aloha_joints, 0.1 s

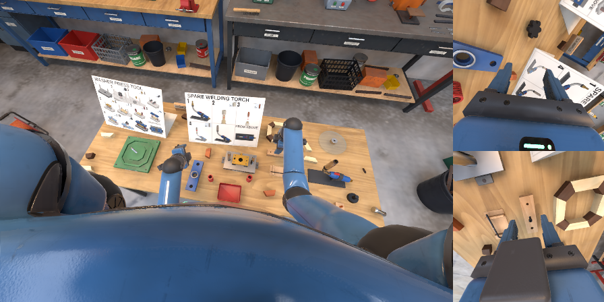R joints -2 17 76 1 -89 -88, 553 -196 101, 5 2 -100, 100 -1 5, 50. L joints 11 -24 116 0 -52 -80, 422 282 136, 63 12 -77, 71 31 63, 65. Torso joints 838. Base. Camera 92 10 923, 43 7 -90, 17 -99 0
[0.190, -0.419, 2.019, -0.004, -0.904, -1.393, 0.69, -0.034, 0.296, 1.322, 0.015, -1.562, -1.531, 0.53, 0.838, 0.000, 0.000, 0.000]

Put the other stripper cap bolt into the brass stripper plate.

[0.192, -0.420, 2.020, -0.001, -0.903, -1.396, 0.69, -0.010, 0.340, 1.250, 0.005, -1.584, -1.667, 0.53, 0.838, 0.000, 0.000, 0.000]
